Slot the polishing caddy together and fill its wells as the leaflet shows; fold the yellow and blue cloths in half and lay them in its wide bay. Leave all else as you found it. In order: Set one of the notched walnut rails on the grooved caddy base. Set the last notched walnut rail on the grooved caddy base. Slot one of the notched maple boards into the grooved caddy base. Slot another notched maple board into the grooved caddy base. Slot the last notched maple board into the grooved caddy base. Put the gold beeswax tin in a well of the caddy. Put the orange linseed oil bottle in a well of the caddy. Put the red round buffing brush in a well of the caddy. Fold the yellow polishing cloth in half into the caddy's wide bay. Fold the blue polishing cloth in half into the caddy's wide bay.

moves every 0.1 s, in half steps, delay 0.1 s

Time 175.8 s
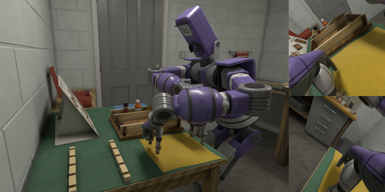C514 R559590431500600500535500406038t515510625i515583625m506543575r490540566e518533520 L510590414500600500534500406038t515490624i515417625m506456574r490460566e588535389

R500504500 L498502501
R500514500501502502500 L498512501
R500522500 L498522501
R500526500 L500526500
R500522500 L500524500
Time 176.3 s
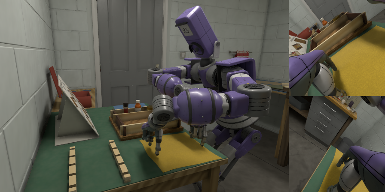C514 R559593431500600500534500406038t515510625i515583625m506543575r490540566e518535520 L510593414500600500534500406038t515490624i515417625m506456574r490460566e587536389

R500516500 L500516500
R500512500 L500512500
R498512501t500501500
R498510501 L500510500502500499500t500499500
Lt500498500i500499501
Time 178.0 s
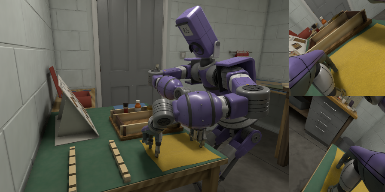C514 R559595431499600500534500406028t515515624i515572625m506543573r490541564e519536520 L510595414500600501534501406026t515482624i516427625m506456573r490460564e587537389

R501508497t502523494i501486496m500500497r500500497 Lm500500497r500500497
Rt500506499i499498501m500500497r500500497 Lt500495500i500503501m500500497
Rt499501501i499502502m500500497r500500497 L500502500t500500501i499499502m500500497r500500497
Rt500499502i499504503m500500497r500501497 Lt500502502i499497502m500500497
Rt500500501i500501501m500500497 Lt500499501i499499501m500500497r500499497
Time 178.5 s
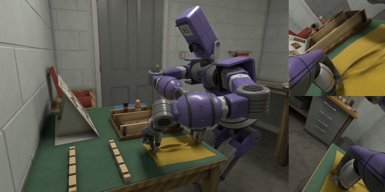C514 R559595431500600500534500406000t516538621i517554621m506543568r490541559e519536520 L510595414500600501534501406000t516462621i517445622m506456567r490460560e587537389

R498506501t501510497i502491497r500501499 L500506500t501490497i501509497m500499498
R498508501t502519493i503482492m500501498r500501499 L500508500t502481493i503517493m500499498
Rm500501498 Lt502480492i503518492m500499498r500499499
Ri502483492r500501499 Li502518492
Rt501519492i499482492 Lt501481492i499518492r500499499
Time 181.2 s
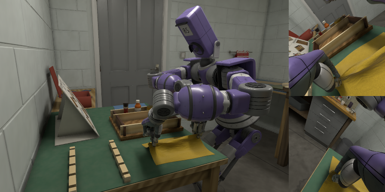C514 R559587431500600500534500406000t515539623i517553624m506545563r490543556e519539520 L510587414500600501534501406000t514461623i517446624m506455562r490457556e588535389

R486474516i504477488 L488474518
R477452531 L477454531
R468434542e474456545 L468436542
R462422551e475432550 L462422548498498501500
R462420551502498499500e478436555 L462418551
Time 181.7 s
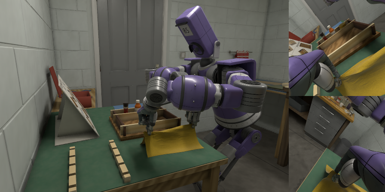C514 R552573439499600500534500406000t515539623i517553624m506545563r490543556e513530530 L503573423500600500534500406000t514461623i517446624m506455562r490457556e581531391

R460416552e482450557 L461416554
R459416555e485462557 L459416555
R460420557e489464557 L459420555e443462530
R460424557 L460424557e445456533
R460440567 L461440568
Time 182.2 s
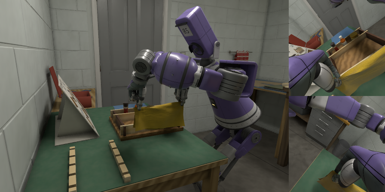C514 R541551454500600500534500406000t515539623i517553624m506545563r490543556e510518545 L493551437500600500535500406000t514461623i517446624m506455562r490457556e567521398

R463470576e491514570 L465472575
R468500573e492528569 L468500573
R473526565e496530564 L475524564
R484544541e498534549 L484546541
R493556519e500534526 L493556519
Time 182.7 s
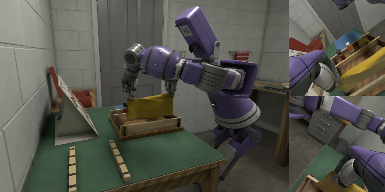C514 R534552471500600500534500406000t515539623i517553624m506545563r490543556e508524562 L485552454500600500535500406000t514461623i517446624m506455562r490457556e557521405

R501562502e500532507 L500562500500500500500
R503558493e500530500 L503558493
R500548500e501526509 L500548500
R497544514 L494544513
R490542528 L490542528
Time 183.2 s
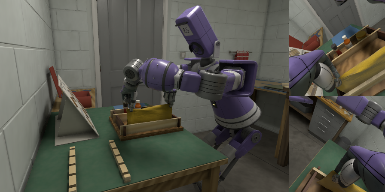C514 R534566472500600501535501406000t515539623i517553624m506545563r490543556e508532565 L485566455500600500535500406000t514461623i517446624m506455562r490457556e558527404

R484538539 L486538538
R483534544 L485534543
R483534544 L483534544
R485534543 L483534544
R485532543 L485534543
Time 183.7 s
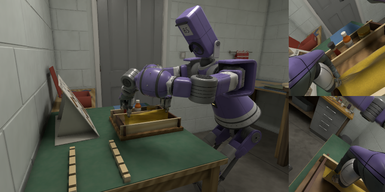C514 R530575482500600500534501406000t515539623i517553624m506545563r490543556e510538575 L481575465500600500535500406000t514461623i517446624m506455562r490457556e553531408

R483534544 L485536543
R483534544 L483534544
R486530540 L486530540
R488526534e516504535 L487524532e483504521
R494516520 L491516520
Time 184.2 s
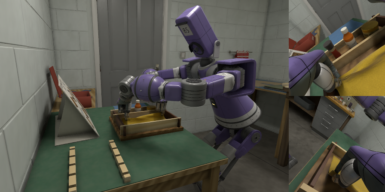C514 R526584494500600500535500406000t515539623i517553624m506545563r490543556e516543589 L477584477500600500535500406000t514461623i517446624m506455562r490457556e546535417

R497506509
hold
hold
R499502498
Rt503518492i503484492m500499501r500499501 L500502500t503484493i503516493m500500502r500501501
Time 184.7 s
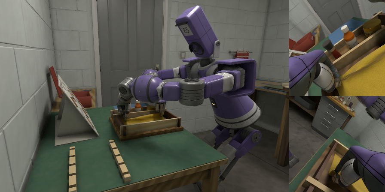C514 R525585495500600501534501406000t515539623i517553624m506545563r490543556e516543590 L476585478500600500535500406000t514461623i517446624m506455562r490457556e545535417

Rt501497500i499505500m500499505r500498505 Lt502504500i500496500m500500504r500502505
R502496499t501476502i499525502m500499506r500496507 L502496499t500524502i497476502m500501509r500503509
R504480495t501471502i498529502m500499509r500498507 L502480496t499529502i496470502m500500508r500502508
R503460491t500475501i499525501r500499506 L503464491t499525501i497476501m500500504r500501505
R503438486t500489499m500500505 L505446485t500511500m500500504r500500502
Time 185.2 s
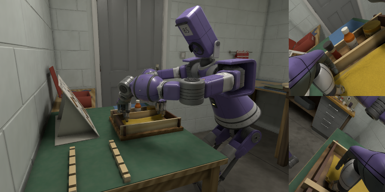C514 R526581494500600501534501406033t515513625i515580626m506543572r490540564e515541589 L477582477500600500535500406034t515487625i515420626m506456571r490460565e546534416

R500420486i500503499 L507432481
R491412497499500498500 L509426480
R479412511e497454502 L510424479i500501500e510460489
R460422533e506458520 L511424481e510458489
R447432551 L516424485e514458489
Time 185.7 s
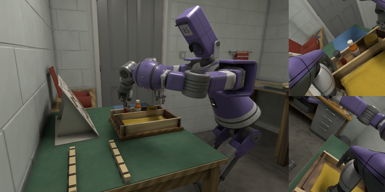C514 R523561494500600500535500406038t515510624i515583625m506544574r490540566e514533587 L479565472500600500535500406039t515490625i515416625m506456574r490460566e548527414

R437448565 L530434495e516468485
R434462571 L543448508
R431470578500502500500 L558472524
R432472580 L564488540500502500500
R434486586 L562510555
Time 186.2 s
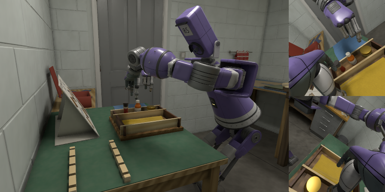C514 R504549515500600499534499406038t515510624i515583625m506544574r490540566e519528599 L492551476499600500534500406038t515490625i515417625m506456574r490460566e554519408

R438496585 L550522566
R445512588e526502536 L530524576e480496517
R451526594e531504540 L508518586502502499500e461490539
R462540592 L476506585e451490558
R469554592 L452500584
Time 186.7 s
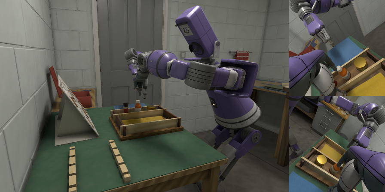C514 R490553538500600499534499406038t515510624i515583625m506544574r490540566e527530609 L497556496500600500533500406038t515490625i515417625m506456574r490460566e548518415

R477564586 L441496579500500500500
R484568582 L441494579
R487572580 L449498583
R489570579 L460504585e466494584
R487572580e515508516 L477512589e473494580
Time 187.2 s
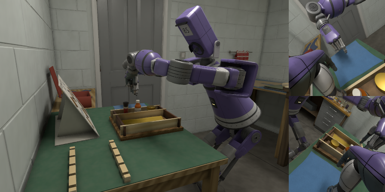C514 R485571560501600499534499406038t515510624i515583625m506544574r490540566e536535617 L483555518501600500533500406038t515490625i515417625m506456574r490460566e535517438

R484572579 L493518593e480500575
R473568572e512508507 L513526589e485506562
R458552556e482516483 L527530582e492506550
R442510509e458510461 L538534578e495504544
R436470460 L547538577
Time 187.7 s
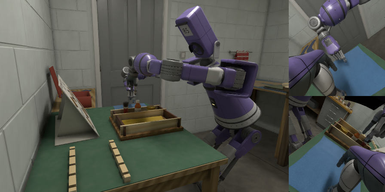C514 R478585576501600499533499406038t515510624i515583625m506544574r490540566e537538618 L486561539500600500533500406038t515490625i515417625m506456574r490460566e531518452

R439444432 L552540573
R448442427 L553538571
R452458426 L552540569
R453480428 L548544567e498528544
R462516441 L544548560e498544542
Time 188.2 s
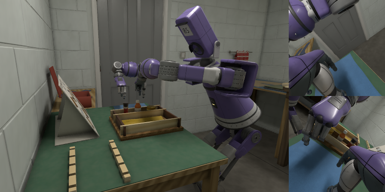C514 R462573557501600500534499406038t515510624i515583625m506544574r490540566e519535597 L500573560500600500533500406038t515490625i515417625m506456574r490460566e530522466

R475546461 L536550548e500550536
R486562478 L527554535e501552528
R493562490 L516556521e504558517
R498554497 L507550510e504548509
R499542498 L502540503
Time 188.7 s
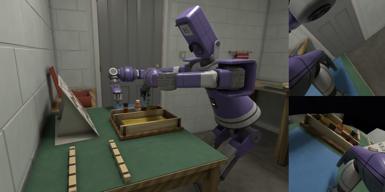C514 R458586551501600500534500406038t515510624i515583625m506544574r490540566e516539590 L506586568500600500533500406038t515490625i515417625m506456574r490460566e530533472

R500522500 L500522500
R500506500
hold
hold
R500506500500502500500 L500506500
R500514500501504502500 L501516497500502500500
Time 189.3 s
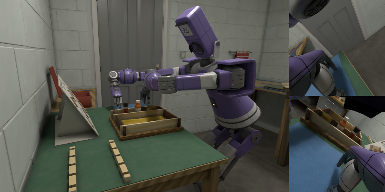C514 R458591551500600500533500406038t515510624i515583625m506544574r490540566e516541590 L506590568500600500533500406038t515490625i515417625m506456574r490460566e530537473

R498522501501504502500 L500524496500504500500
R498524501500504500500 L498526494
R497520499 L500520496498502501500
R500514500 L499514498
R500514500 L499512498
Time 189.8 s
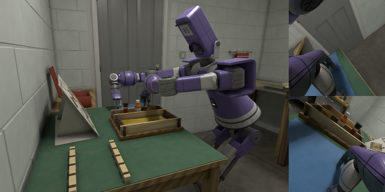C514 R458595551500600500531500405039t516509624i515583625m506544574r490540566e517543590 L506595568499600500531500405039t515490625i514417625m506456574r490460566e531540472

R500512500500500500500i500500501 L499510498499500498500
Rt499501501i500501501 Li501500500
Rt499502501
R499512503
Ri500502500
Rt499502500
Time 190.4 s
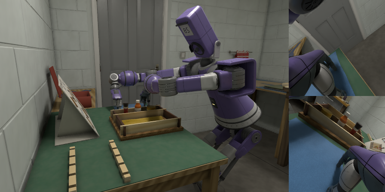C514 R458595551499600500530501405038t515510625i515583625m506544574r490540566e517544591 L506595567499600500531500405039t515490624i515416625m506456574r490460566e531540472

Rt499502500i500502500
hold
Rt499502500 Lt500499500
R500510500i501502500 Li501501501
R500510500502500499500i501503500
Rt499503499
hold
L500508500
Lt500494500i501505500m500500499r500500499
Lt500490499i501509499m500500497r500500497
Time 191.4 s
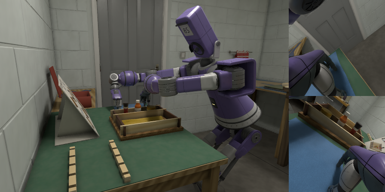C514 R457595551499600500530500405036t514512624i515583625m506544574r490540566e517544591 L506594568499600501531501405038t515490624i515417626m506456574r490460566e531540472

Rt500500501
Lt500494500i500506500m500500497r500500497
Rt500499500 L501510497i500505500m500500497r500500497
R500510500500498500500t500499500i500503500 Lm500500497
Lt500499500i500504500r500499499
